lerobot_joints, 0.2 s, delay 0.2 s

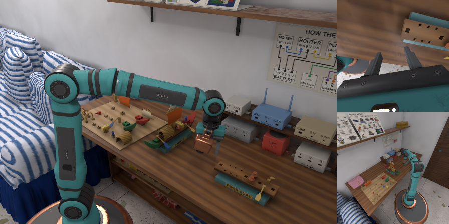R joints 45 1 103 -1 76 107, 478 -429 919, -1 -1 -100, 47 -88 0, 56. Base. Camera -299 -938 1609, 63 61 -48, 69 -73 -1
{"j1.pos": 45.5, "j2.pos": 0.7, "j3.pos": 103.2, "j4.pos": -1.1, "j5.pos": 75.9, "j6.pos": 106.9, "grip.pos": 51, "forward.pos": 0.0, "left.pos": 0.0, "turn_left.pos": 0.0}

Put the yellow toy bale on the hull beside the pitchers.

{"j1.pos": 39.7, "j2.pos": -9.9, "j3.pos": 112.3, "j4.pos": -0.7, "j5.pos": 77.4, "j6.pos": 100.5, "grip.pos": 51, "forward.pos": 0.0, "left.pos": 0.3, "turn_left.pos": 0.0}
